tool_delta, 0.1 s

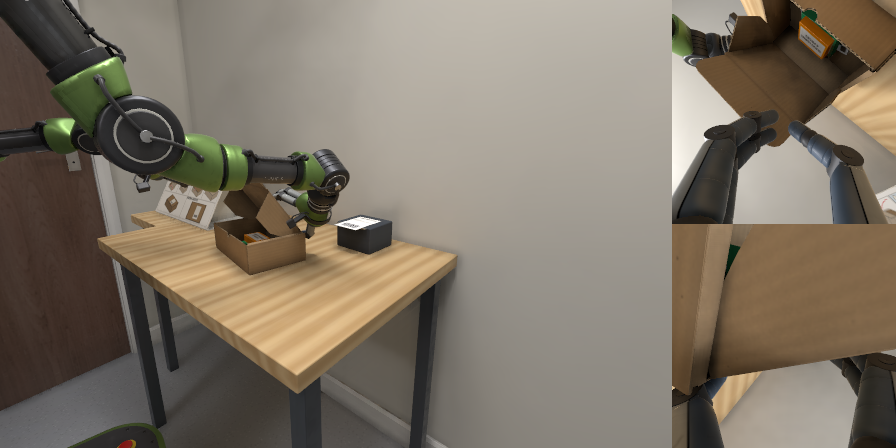R -132 220 839, -66 33 68, -48 -88 -4, 98, tips 0 -58 145, 12 57 147, -12 57 147. L -352 114 845, 92 30 24, -38 65 66, 11, tips 0 14 146, 12 -14 147, -12 -15 147. Base. Camera 325, 0 28 96, 100 0 0

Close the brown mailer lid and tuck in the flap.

R500500500500500500499t500500500i500500500m500500500 L492457509500499466490t500494500i500505500m500506500 B500500500
